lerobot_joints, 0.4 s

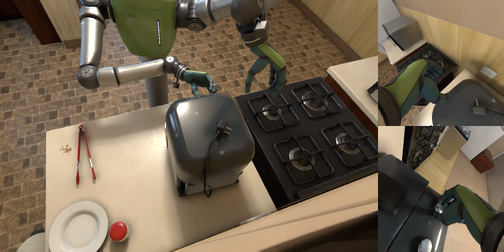R joints 73 -5 -92 107 -15 -56 -4, 434 297 231, 95 31 1, -31 95 0, 22, tips 17 28 124, 22 66 125, 4 64 125, -12 60 121, -27 62 110. L joints -28 128 50 92 85 -101 122, 542 433 426, 39 -7 -92, 2 -100 8, 61, tips 15 -9 125, 21 -85 125, 4 -84 125, -13 -85 122, -28 -87 109. Camera 954 230 876, -52 1 -86, -8 100 6
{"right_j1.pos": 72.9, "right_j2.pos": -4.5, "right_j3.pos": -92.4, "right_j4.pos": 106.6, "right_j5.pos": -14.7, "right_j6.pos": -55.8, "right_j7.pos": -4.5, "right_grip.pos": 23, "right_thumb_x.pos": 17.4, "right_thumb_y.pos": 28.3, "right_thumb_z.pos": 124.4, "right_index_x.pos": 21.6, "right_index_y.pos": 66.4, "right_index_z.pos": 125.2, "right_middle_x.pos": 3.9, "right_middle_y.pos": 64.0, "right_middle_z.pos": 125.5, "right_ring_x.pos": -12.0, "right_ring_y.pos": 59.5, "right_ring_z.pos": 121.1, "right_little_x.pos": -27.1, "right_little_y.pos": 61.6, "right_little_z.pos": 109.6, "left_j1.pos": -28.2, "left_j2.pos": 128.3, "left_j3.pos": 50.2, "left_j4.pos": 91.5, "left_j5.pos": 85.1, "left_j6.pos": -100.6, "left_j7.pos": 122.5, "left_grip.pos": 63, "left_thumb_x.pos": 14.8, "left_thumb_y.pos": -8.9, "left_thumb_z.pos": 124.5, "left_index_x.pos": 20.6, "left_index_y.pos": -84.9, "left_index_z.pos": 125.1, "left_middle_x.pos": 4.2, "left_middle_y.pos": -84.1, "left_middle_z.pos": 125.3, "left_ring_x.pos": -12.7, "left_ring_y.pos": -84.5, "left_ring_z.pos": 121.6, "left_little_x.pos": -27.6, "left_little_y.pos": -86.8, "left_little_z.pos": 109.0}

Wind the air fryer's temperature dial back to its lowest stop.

{"right_j1.pos": 88.4, "right_j2.pos": -11.7, "right_j3.pos": -91.9, "right_j4.pos": 103.0, "right_j5.pos": 22.9, "right_j6.pos": -68.5, "right_j7.pos": -44.6, "right_grip.pos": 7, "right_thumb_x.pos": 16.4, "right_thumb_y.pos": 55.3, "right_thumb_z.pos": 114.4, "right_index_x.pos": 20.4, "right_index_y.pos": 52.5, "right_index_z.pos": 121.2, "right_middle_x.pos": 4.0, "right_middle_y.pos": 56.1, "right_middle_z.pos": 122.6, "right_ring_x.pos": -12.1, "right_ring_y.pos": 59.4, "right_ring_z.pos": 121.1, "right_little_x.pos": -27.1, "right_little_y.pos": 61.5, "right_little_z.pos": 109.6, "left_j1.pos": -28.2, "left_j2.pos": 128.2, "left_j3.pos": 50.2, "left_j4.pos": 91.5, "left_j5.pos": 85.1, "left_j6.pos": -100.6, "left_j7.pos": 122.5, "left_grip.pos": 63, "left_thumb_x.pos": 15.2, "left_thumb_y.pos": -9.5, "left_thumb_z.pos": 124.4, "left_index_x.pos": 20.7, "left_index_y.pos": -85.1, "left_index_z.pos": 125.3, "left_middle_x.pos": 4.3, "left_middle_y.pos": -83.4, "left_middle_z.pos": 125.3, "left_ring_x.pos": -12.5, "left_ring_y.pos": -85.0, "left_ring_z.pos": 121.6, "left_little_x.pos": -27.6, "left_little_y.pos": -87.0, "left_little_z.pos": 108.9}
